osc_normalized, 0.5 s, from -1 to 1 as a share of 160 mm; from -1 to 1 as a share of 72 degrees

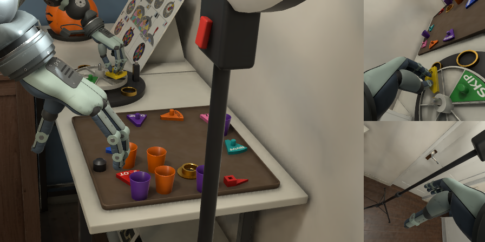R 425 -365 357, 0 0 -100, 100 0 0, 81, tips 13 -10 103, 18 89 104, 3 90 105, -11 90 102. L 277 606 74, 17 -7 -98, -94 30 -18, 3, tips 12 -31 104, 19 -48 105, 4 -47 104, -9 -36 47. Base. Camera 583 -974 707, -6 90 -44, 99 9 6

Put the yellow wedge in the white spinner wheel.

[0.000, 0.000, 0.000, 0.000, 0.000, 0.000, -1.00, 0.000, 0.000, 0.000, 0.000, 0.000, 0.000, 0.000, 0.000, 0.000, 0.000, 0.000, 0.000, -0.011, -0.003, -0.039, 0.001, -0.013, 0.042, 1.00, 0.000, 0.000, 0.000, 0.000, 0.000, 0.000, 0.000, 0.000, 0.000, 0.000, 0.000, 0.000, 0.000, 0.000, 0.000]
